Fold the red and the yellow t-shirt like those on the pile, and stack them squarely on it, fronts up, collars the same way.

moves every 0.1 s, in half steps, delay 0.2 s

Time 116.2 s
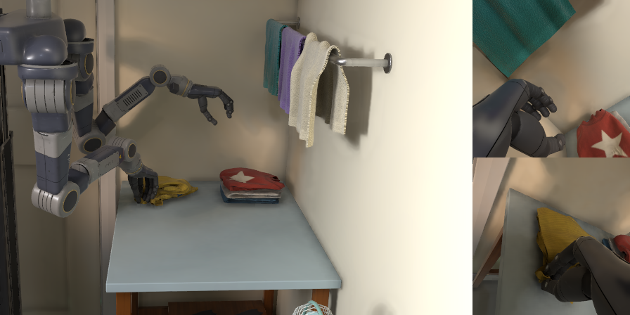C517 R435686729503600508537491592000t515541625i522554626m504554624r487548622l472550609e396649629 L496624756547588505412547490035t515478624i521428625m504428625r487427622l472426609e391642748

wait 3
R500490494500500500500
R501474488502500499500
R503456480504500499500
R504444470504500499500
R506442462505500497500
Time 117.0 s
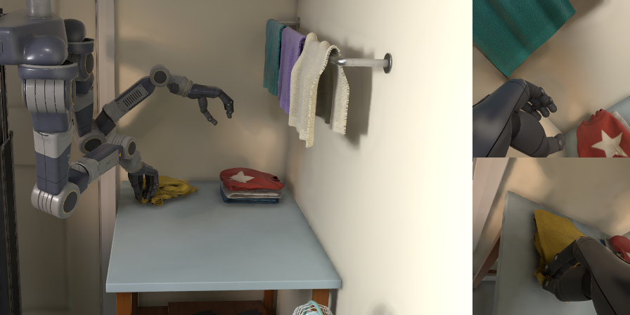C517 R435682728504600509537490592000t514542625i523554626m504554624r487548622l472550609e396649628 L496624756547588505412547490035t515478624i521428625m504428625r487427622l472426609e391642748

R506446458505500497500
R509448457505500497500
R514450454507500498500
R517456451507500498500
R517460449507500498500
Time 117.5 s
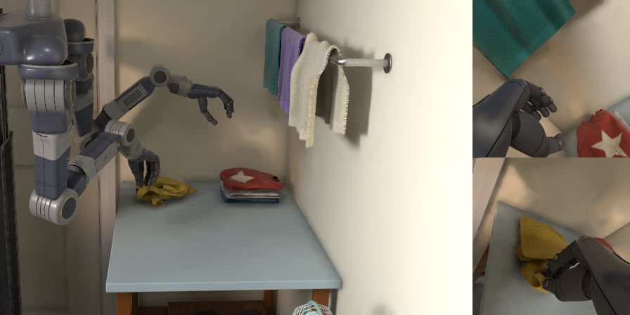C517 R438667717506599514537484592000t514542625i523554626m504554624r487548622l472550609e396651622 L496624756547588505412547490035t515478624i521428625m504428625r487427622l472426609e391642748

R518462447505500497500
R520462447504500499500
R520464447504500499500
R520466445505500497500
R521466443507500498500
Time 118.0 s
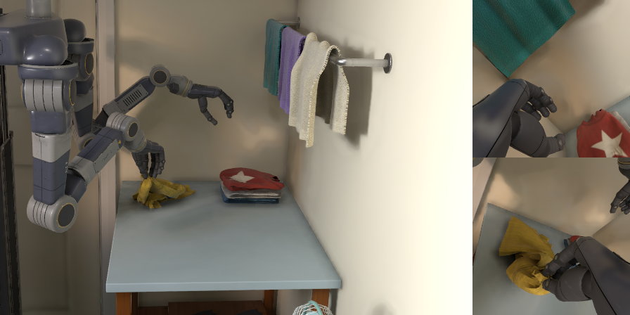C517 R444655702508598521537478590000t514542625i523554626m504554624r487548622l472550609e398652612 L496624756547588505412547490035t515478624i521428625m504428625r487427622l472426609e391642748

R521466443505500497500
R520468445505500497500
R520468445504500499500
R518470445504500499500
R520470445504500499500
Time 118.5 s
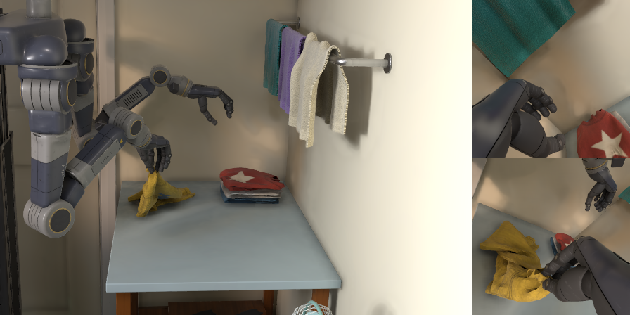C517 R449647689510596525536473589000t514542625i523554626m504554624r487548622l472550609e397653606 L496624756547588505412547490035t515478624i521428625m504428625r487427622l472426609e391642748

R521470441504500499500
R521470441503500497500
R521472441503500497500
R521474443504500499500
R518480455
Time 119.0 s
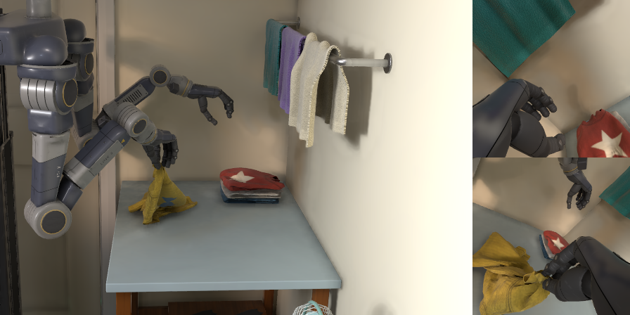C517 R456638672512595530535468588000t514542625i523554626m504554624r487548622l472550609e397653607 L496624756547588505412547490035t515478624i521428625m504428625r487427622l472426609e391642748

R512488470502500499500
R504494483
hold
hold
hold
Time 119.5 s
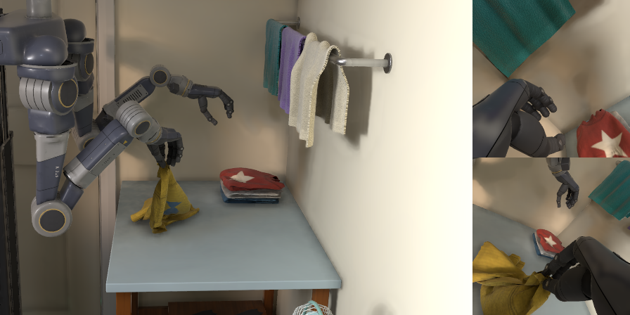C517 R459635664513594532535466587000t514542625i523554626m504554624r487548622l472550609e398653609 L496624756547588505412547490035t515478624i521428625m504428625r487427622l472426609e391642748

hold
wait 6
L495510486501504502500t500497500i500503500m500503500r500504500l500503500
L491522471500510506500t500496500i500502500m500501500r500505500l500504500
L489536456501514511500t501486497i500507499m500504499
L485546447502518515500t500497500i500502500m500501500e489508487
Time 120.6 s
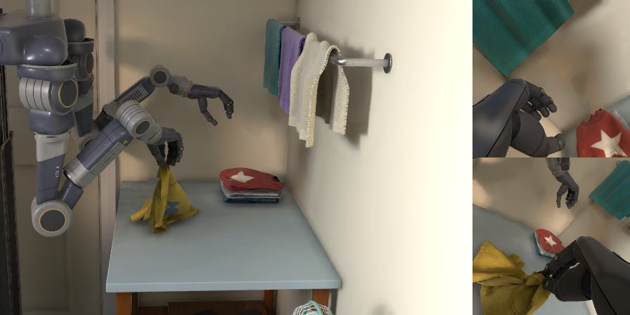C517 R459635665513594531535466587000t514542625i523554626m504554624r487548622l472550609e398653610 L496626754546589504412546492032t515477624i521430625m504429625r487429622l472427609e390643747

L483552444500520515500t501489497i500507498m500505499e487508484
L481552444500520516500t499505501i500499500m500502500
L481554444500520516500t500497500i500503500
L481554446500520516500t499507502i500497501
L480554449502520517500
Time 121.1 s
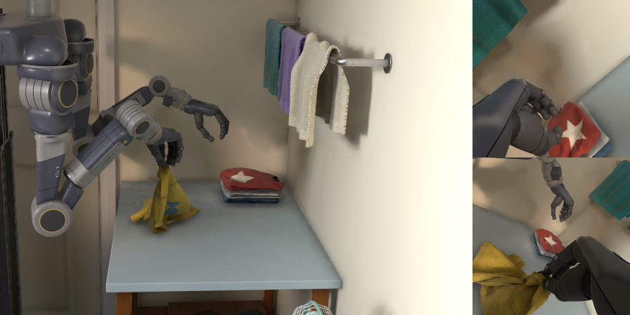C517 R459635665513594531535466587000t514542625i523554626m504554624r487548622l472550609e398653610 L491640739533594498406533509020t515469623i521435624m504433625r487432622l472430609e387646741

L479556451504522516500
L479556451506522516500
L477556451506522518500
L477556451508522518500e499500498
Re499498510 L475558452508524518500
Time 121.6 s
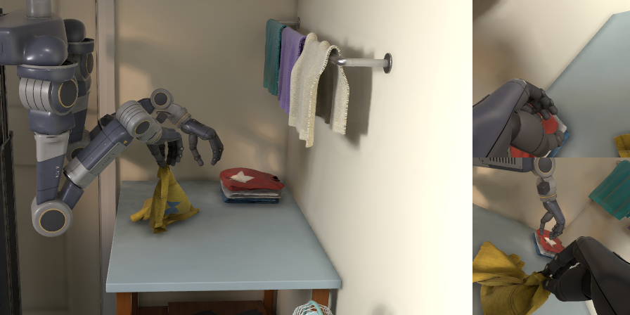C517 R459635665513594531535466587000t514542625i523554626m504554624r487548622l472550609e398653610 L486655727519598496406519527025t515473624i521433625m504433625r487432622l472430609e386648736

L474560456508524518500
L474558458508522518500
L478546465504518516500
L486534476504512509500
L493532488503506505500
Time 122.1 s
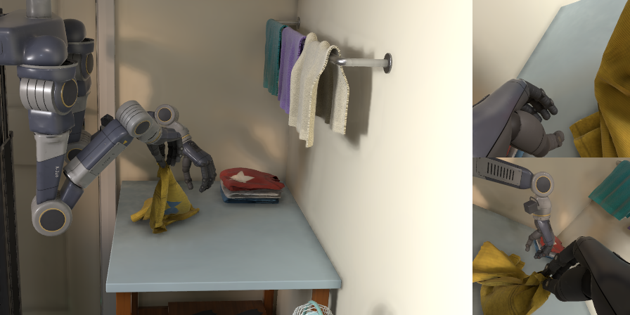C517 R459635665513594532535466587000t514542625i523554626m504554624r487548622l472550609e398653611 L479671714501600501412500548025t515473624i521433625m504433625r487432622l472430609e386649735

L497536497
L498534500
L498530500
L498524500
L498518500e495500497
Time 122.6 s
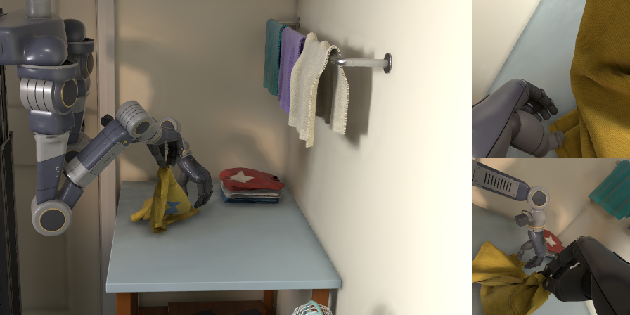C517 R459635665513594531535466587000t514542625i523554626m504554624r487548622l472550609e398653611 L477681711496600503415495553025t515473624i521433625m504433625r487432622l472430609e385650731

L498512500
L498508500
hold
hold
hold
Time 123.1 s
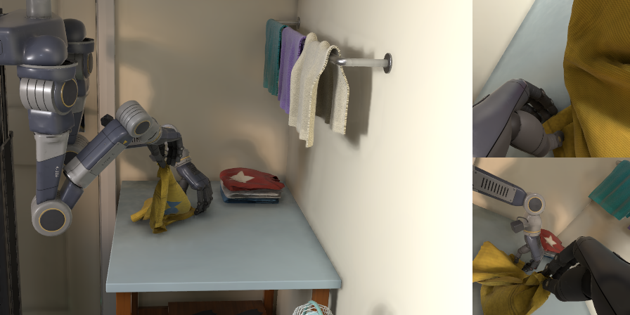C517 R459635665513594531535466587000t514542625i523554626m504554624r487548622l472550609e398653611 L477686711496600503415495553026t515473624i521433625m504433625r487432622l472430609e383650729

L495500503t501495500i500503500m500503500r500504500l500504500
L493500504i500504500m500504500r500505500l500505500
L491500504t500495500r500505500l500505500
L491500502t500496500i500504500m500504500r500505500l500505500
L493502502t500496500i500504500m500504500r500505500l500505500
L495502503t500497500i500504500m500504500r500505500l500505500
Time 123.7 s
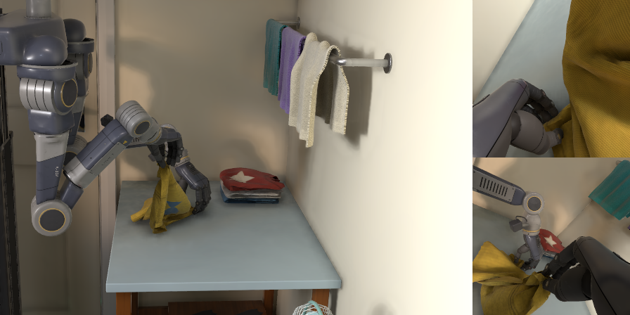C517 R459635665513594531535466587000t514542625i523554626m504554624r487548622l472550609e398653611 L476686712496600503415495553016t515468624i521437625m504437625r487437622l472435609e382651727

L496500501t500497500i500504500m500504500r500505500l500505500
Lt500497500i500504500m500504500r500505500l500505500
L498502500t500496500i500504500m500504500r500506500l501505500
Lt500496500i500505500m500504500r500506500l501505500
Lt500495500i500505500m500505500r500506500l500505500
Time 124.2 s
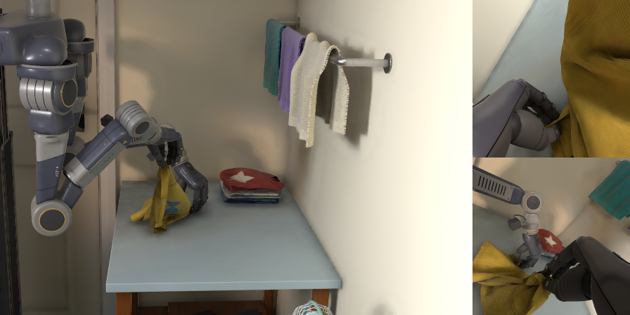C517 R459635665513594531535466587000t514542625i523554626m504554624r487548622l472550609e398653611 L475686713496600503415495553006t515464624i521443625m504443625r487445622l472443609e382651727

L498502500t500494500i500505500m500505500r500505500l500505500
Lt500496500i500506499m500505500l500504500
Lt500498499i500507499m500505500
Lt500494498i500504499m500501499
Lt502481494i499509497m501504498
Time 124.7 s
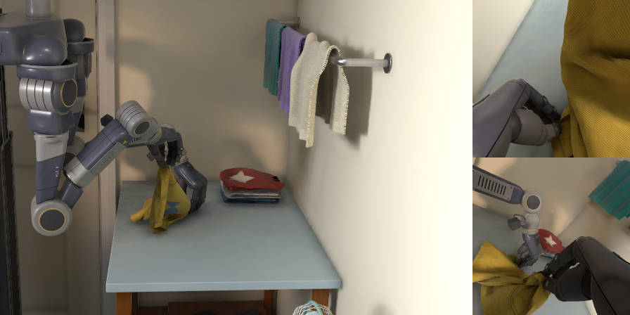C517 R459635664513594531535466587000t514542625i523554626m504554624r487548622l472550609e398653611 L475686713496600503415495553000t515462626i521447626m504448626r487453622l472450609e382651727

Lt503469488i499514494m501507496
Lt505462482i498519491m501510495
hold
Lt504464482m500511495
hold
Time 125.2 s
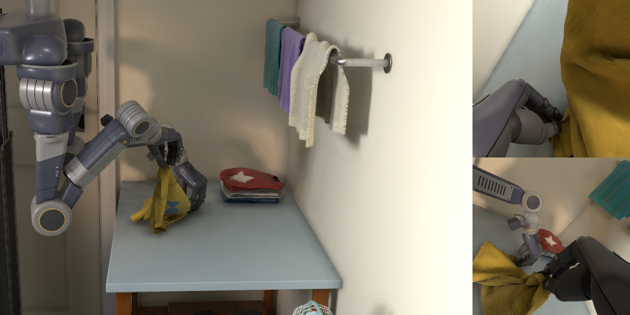C517 R459635665513594532535466587000t514542625i523554626m504554624r487548622l472550609e398653611 L475686713496600503415495553000t515460625i524448626m504449626r487453622l472451609e381651727

hold
R503492497502504499500 L501488504497498497500
R511484490505510497500 L504468509496496493500t505464482i497522490
R519476482507516496500 L507442512493494486500t505464483
R527470474510520494500 L511422513490492483500
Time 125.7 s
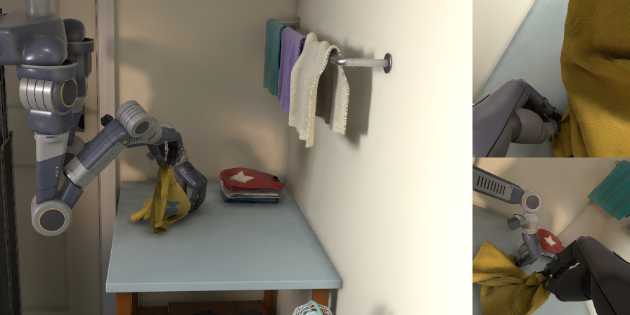C517 R459634664514594532536465587000t514542625i523554626m504554624r487548622l472550609e398653611 L475685713497600502415496552000t514459625i522447626m502451625r487453622l472451609e381651727

R533466469512522495500 L513414516490492483500
R537464470512522495500 L515414514490494481500m503509495
R541464469510520492500 L517416513490492481500
R541466467508520492500 L519418513490490481500
R544466466508522492500 L520418511491490479500
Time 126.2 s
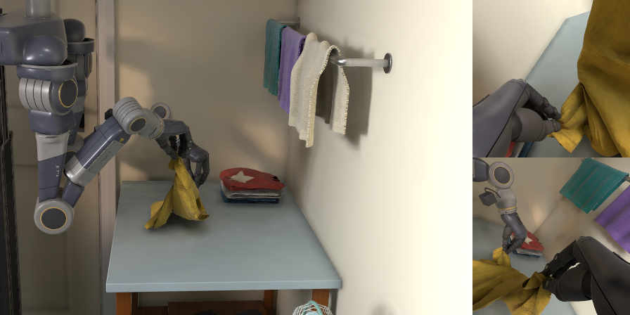C517 R469625657525589537551455573000t514542625i523554626m504555624r487548622l472550609e401652617 L480663717514599493412516546000t515457625i522446627m502450626r487453622l472451609e383649732

R547464462508522492500 L520418509491490477500e509490531
R549464461508522492500 L522418510491490477500
R551466463509520490500 L524418510491490479500
R553466464509520490500 L525420508491490479500
R553464464508522492500 L525420506491490477500
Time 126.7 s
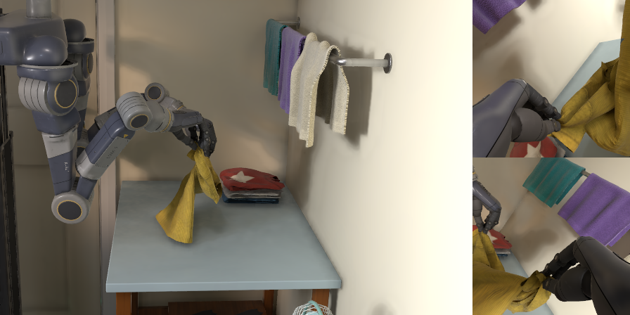C517 R483615647540584538560445558000t514543624i523554626m504555625r487548622l472550609e410649628 L487640720534593487414537535000t515457625i522446627m503450626r487453622l472451609e386646741

R552464466506522491500e541476535 L526420504493488478500
R552464466507520489500e536478530 L526418503494488476500
R552464468507520487500e533480523 L526418503494488476500
R553464470505520487500 L527420501494488476500
R553464472505522487500 L527420501494488476500
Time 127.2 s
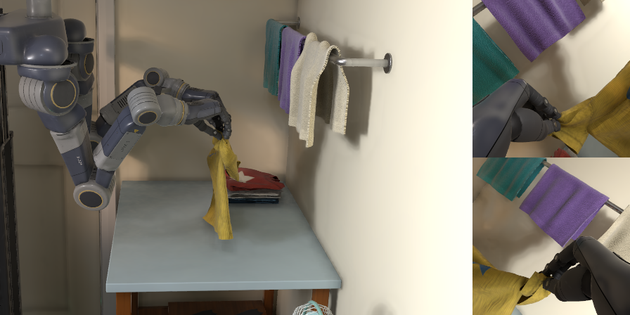C517 R499605638554577535564436541000t514543624i523554626m504555625r487548622l472550609e422643637 L496617722554583485421556523000t515457625i522446627m503450626r487453622l472451609e394642748

R550464474507522487500 L527422501494488476500
R542470480505518489500 L522436502495490478500
R531476485504512491500 L516454500498492483500
R515486489503508495500 L508474500499494489500e511494505
R503496495 Le503494505
